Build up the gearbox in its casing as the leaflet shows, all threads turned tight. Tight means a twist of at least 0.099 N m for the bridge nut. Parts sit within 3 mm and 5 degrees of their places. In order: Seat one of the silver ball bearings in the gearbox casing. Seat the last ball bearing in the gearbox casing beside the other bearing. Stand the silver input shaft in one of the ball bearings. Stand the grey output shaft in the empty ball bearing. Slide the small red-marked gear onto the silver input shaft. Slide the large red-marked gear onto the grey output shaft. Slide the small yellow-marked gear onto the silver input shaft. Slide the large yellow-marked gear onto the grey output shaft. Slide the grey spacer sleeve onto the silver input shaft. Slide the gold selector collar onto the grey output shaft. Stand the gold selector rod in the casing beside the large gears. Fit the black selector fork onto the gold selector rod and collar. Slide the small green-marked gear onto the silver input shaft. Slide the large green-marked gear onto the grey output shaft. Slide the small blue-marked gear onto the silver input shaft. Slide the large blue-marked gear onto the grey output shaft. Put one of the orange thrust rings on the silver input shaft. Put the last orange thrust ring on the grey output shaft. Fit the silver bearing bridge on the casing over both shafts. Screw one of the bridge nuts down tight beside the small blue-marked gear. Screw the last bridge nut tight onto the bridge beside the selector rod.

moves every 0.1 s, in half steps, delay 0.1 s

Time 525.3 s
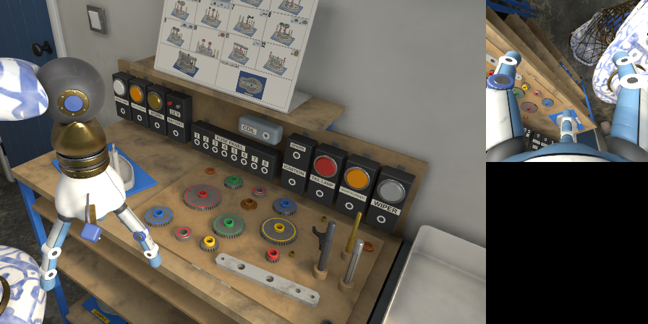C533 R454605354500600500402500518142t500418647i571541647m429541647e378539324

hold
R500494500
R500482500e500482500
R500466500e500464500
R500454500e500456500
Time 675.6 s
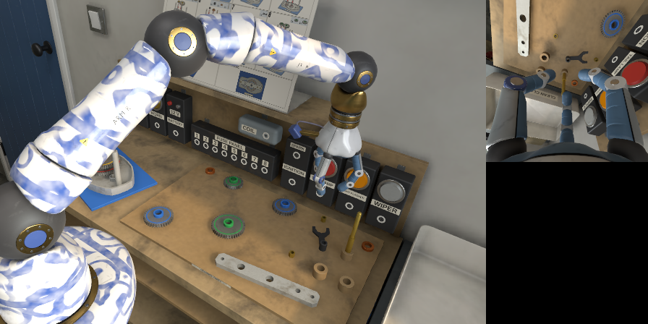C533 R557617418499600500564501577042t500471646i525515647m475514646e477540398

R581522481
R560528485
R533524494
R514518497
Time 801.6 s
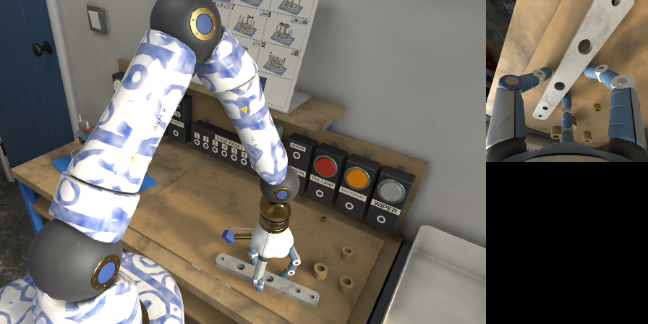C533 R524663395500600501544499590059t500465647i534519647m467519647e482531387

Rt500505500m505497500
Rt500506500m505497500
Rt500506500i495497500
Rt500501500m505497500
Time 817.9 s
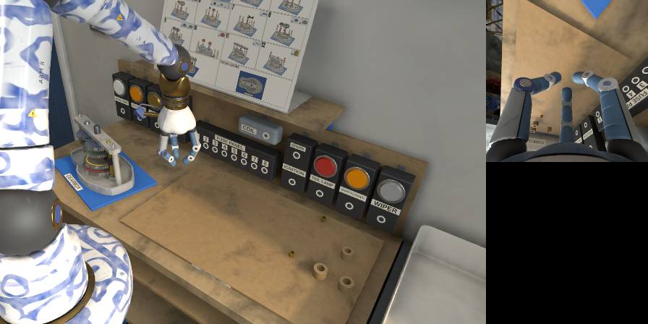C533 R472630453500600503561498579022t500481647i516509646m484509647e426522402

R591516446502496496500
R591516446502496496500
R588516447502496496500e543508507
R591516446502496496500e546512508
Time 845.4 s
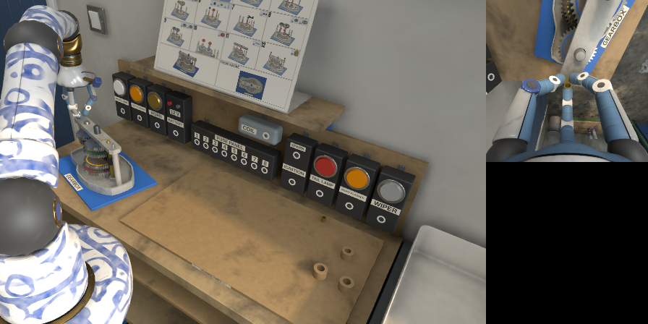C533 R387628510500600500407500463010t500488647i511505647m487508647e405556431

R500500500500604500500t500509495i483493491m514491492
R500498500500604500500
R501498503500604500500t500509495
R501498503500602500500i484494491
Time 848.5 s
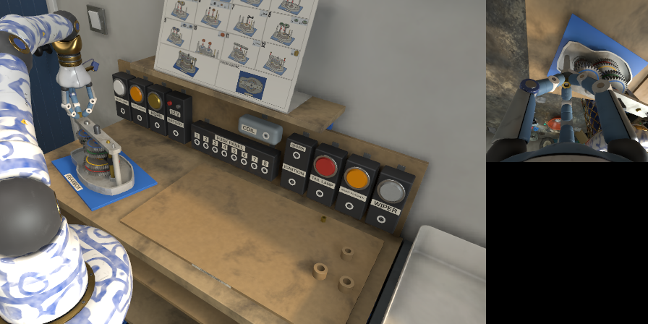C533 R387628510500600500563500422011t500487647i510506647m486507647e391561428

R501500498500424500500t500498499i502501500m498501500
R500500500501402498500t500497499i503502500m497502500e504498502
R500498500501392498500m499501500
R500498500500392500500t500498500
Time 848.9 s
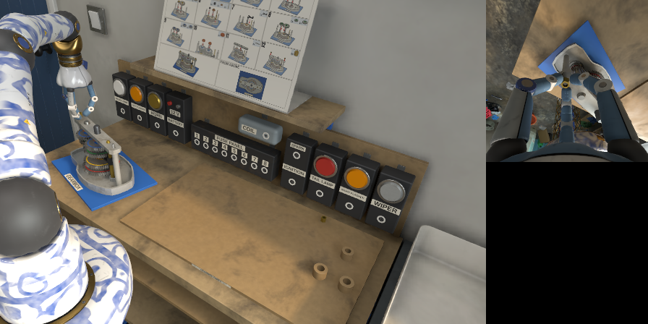C533 R387628510500600500593500462016t500483646i512507646m484508646e393560428

R501498498500394500500t500500501
R500500500500392500500i502501500
R500500500500392500500i502501500
R500500500500392500500
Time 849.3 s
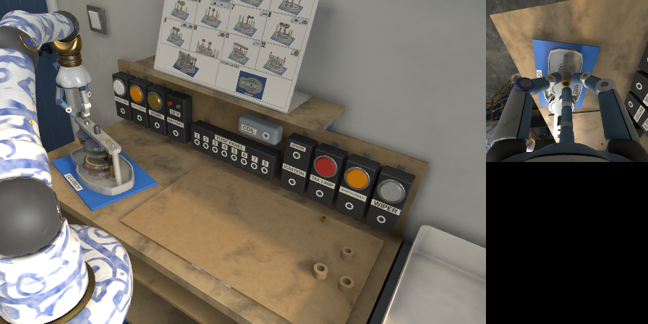C533 R387628510500600500586500551019t500482647i514509646m484509646e396558429

R501498498500394500500
R500498500500394500500e506498502
R500500500500394500500t500499500
R500500500500392500500
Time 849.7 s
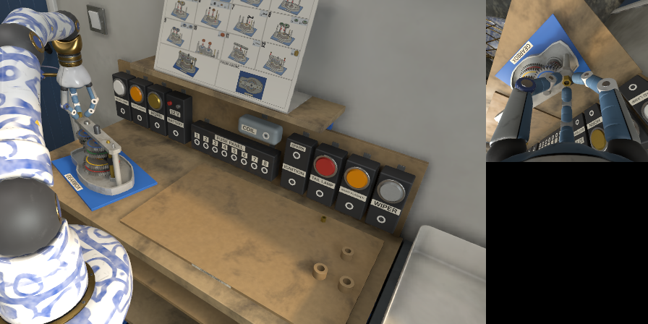C533 R387628510500600500523500597020t500482647i515509646m484509646e398557429

R501500498500394500500
R501500498500394500500
R500500500500392500500
R500498500500394500500
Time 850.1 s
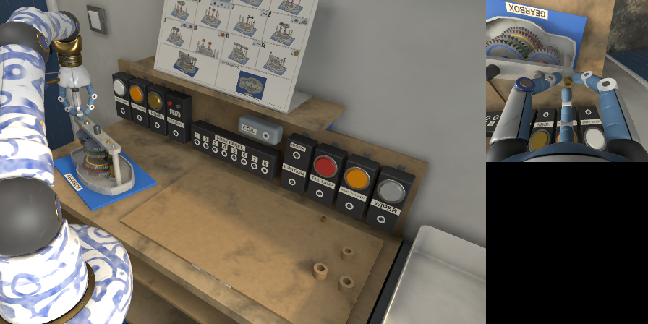C533 R387628510500600500446500584020t500482647i515509646m484509646e401556430

R500498500500394500500
R500498500500394500500
R500500500501392498500
R500500500503394499500
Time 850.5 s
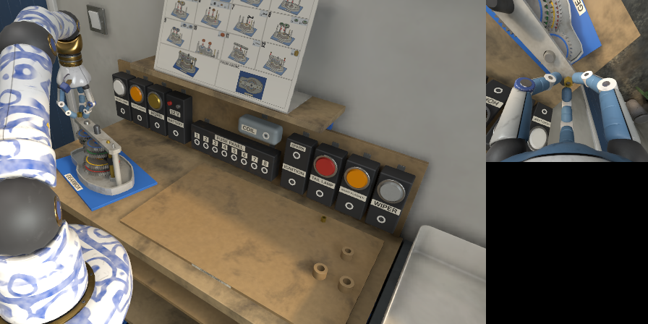C533 R387628510500600500402500520021t500482647i515509646m484509646e404556431

R501498498500394500500e506498500
R501500498500394500500
R498502499500394500500
R500498500500394500500
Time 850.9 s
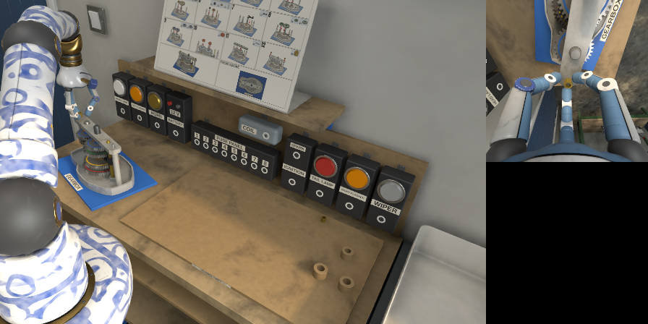C533 R387628510500600500413500451021t500482647i515509646m484509646e405556431

R502498501500394500500
R500500500500418500500
R500500500500462500500
R500498500502490501500
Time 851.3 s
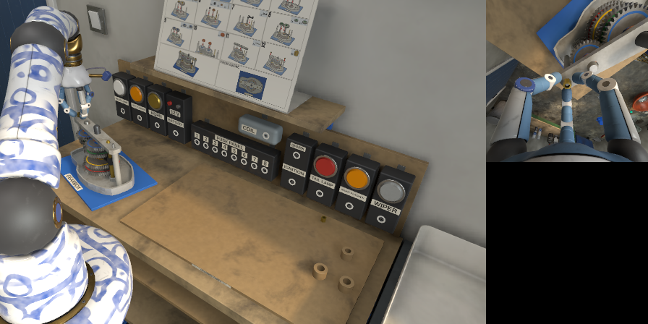C533 R387628510500600499468500405021t500482647i515509646m484509646e408556432

hold
hold
hold
R500500500500504500500t500505500i496497500m504498500
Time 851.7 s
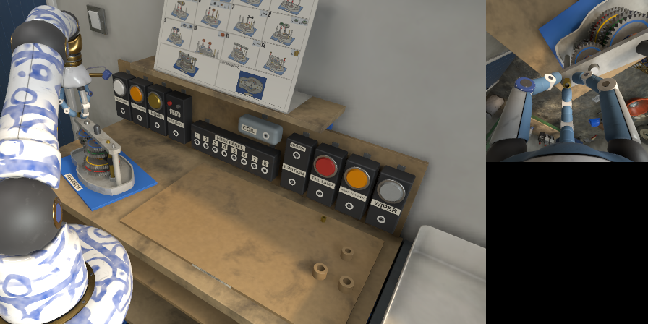C533 R387628510500600500472500404021t500482647i515509646m484509646e408556432

R500500500500508500500
R500500500500512500500t500505500m504498500
R500498500500522500500t500505500i496498500m500501500
R501498498500554500500t500505500i496498500
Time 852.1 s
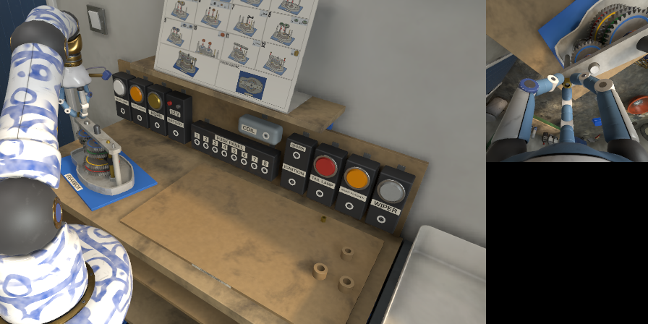C533 R387628510500600500465500406012t500487647i512507647m487508647e408556432

R501500498498588499500t500502500i499500500m501499500
R500500500498604499500t500504497i495497496m508495496
R500500500500606500500t500508495i489494493m512492494
R500500500500608500500t500511494i485492491m514491492
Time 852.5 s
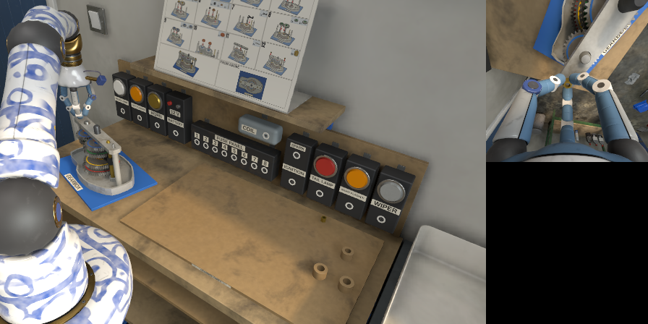C533 R387628510500600500421500438010t500489647i511506647m487508647e406556431

R500498500500606500500e483502495
R500498500500608500500m512492493
R502498501500608500500
R501498503500608500500
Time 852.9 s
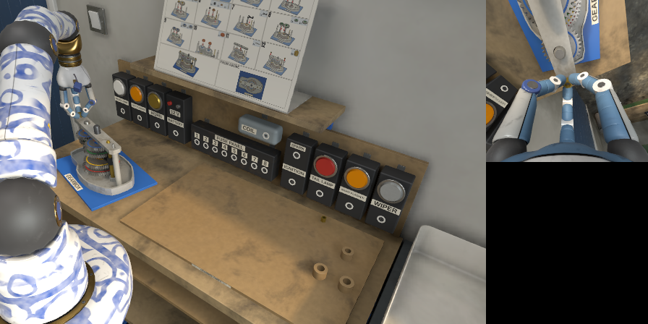C533 R387628509500600500401500514008t500490646i511505646m489508646e403556430

R501498503500608500500i486494492
R501498503500606500500
R501498503500608500500
R503498503502608501500i484494492m510492494
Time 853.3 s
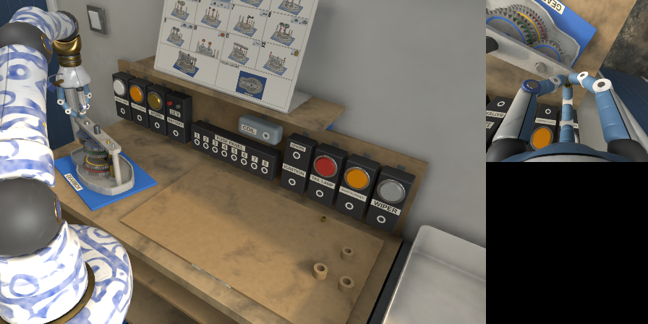C533 R387628509500600500442500581008t500489646i512505646m489507646e401557430

R503498503502606501500e483502495
R503498503500606500500
R505498504500608500500
R506498502500608500500
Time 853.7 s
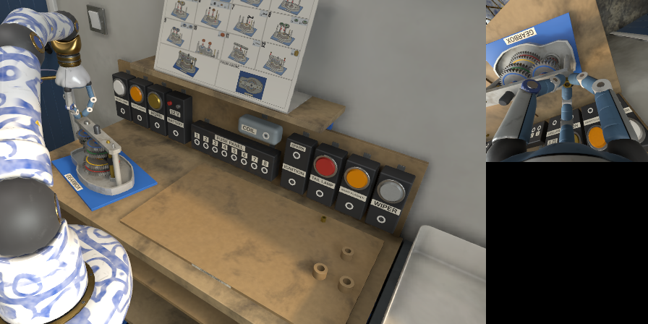C533 R387628509500600500518500598008t500489647i511504646m489506646e397558429

R506500502500606500500t501511494i486495492m511495494
R506500502500608500500
R506498500501606498500
R506498500501608498500
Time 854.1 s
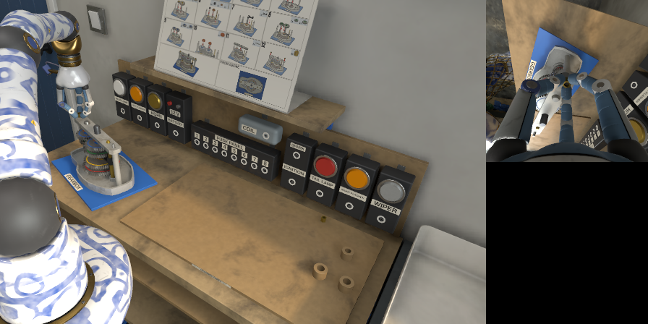C533 R387628510499600500589500546008t500488647i510504646m488506646e395559429

R506498500500608500500
R506498500500608500500
R504498500500608500500e485510500
R504498500500608500500
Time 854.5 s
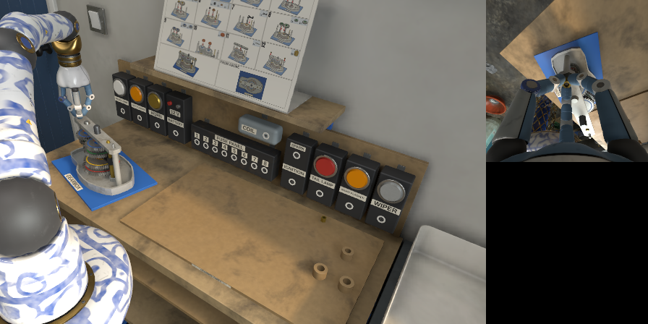C533 R387629510500600500597500478008t500488647i510504646m488506646e393560429

R504498500500600500500t501512494i488494493m513496494
R504498500498562499500
R504498500498522499500
hold
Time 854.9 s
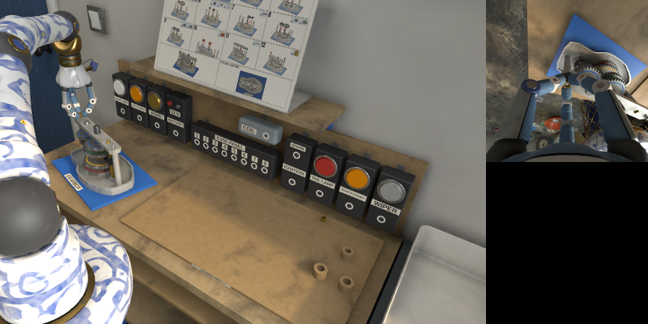C533 R387629510500600500562500421008t500489646i510505646m488507647e391562429

Rt501511494i488492492m513494493
R501498498500500500500
hold
hold
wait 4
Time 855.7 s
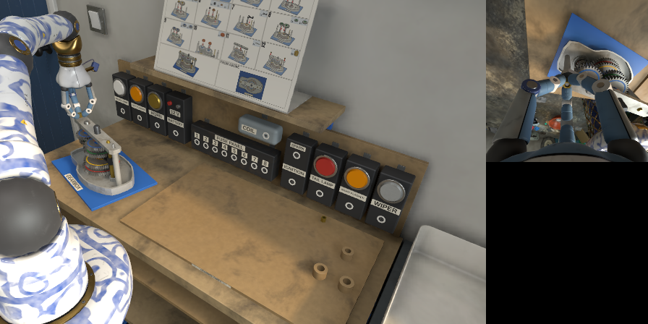C533 R387629510500600500561500421008t500489646i510505646m488506646e391562429

hold
Rt501510495i488493493m512495494
R503498499t500505498i494496497m506498498
R503498499500496500500t500499500i501500500m500500501
R505498498500488500500m499500500
R503500499501474498500t500499499i501501499m499501499
R502500501501442498500t500499499i502501500m498501499
